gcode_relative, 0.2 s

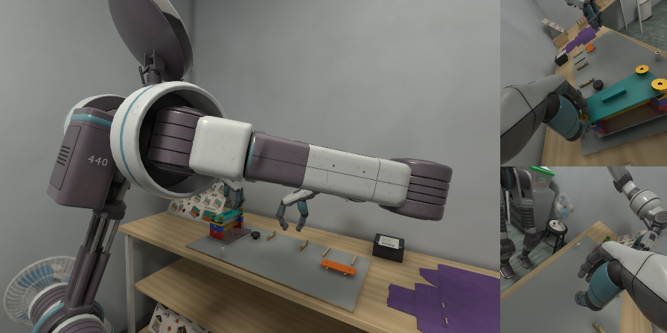R 594 -135 177, 0 0 -100, -38 93 0, 31, tips 21 32 153, 34 83 155, 9 84 154. L 694 308 138, 5 0 -100, -30 95 -1, 13, tips 23 -41 152, 34 -74 155, 8 -74 154. Camera -242 -659 550, 73 67 -14, 68 -73 4

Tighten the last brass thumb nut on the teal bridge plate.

T1 G91 G1 X0.0 Y0.0 Z0.0 A0.0 B0.0 C0.0 S31.2
T2 G91 G1 X0.0 Y-0.1 Z0.0 A-0.3 B0.2 C-16.4 S0.0
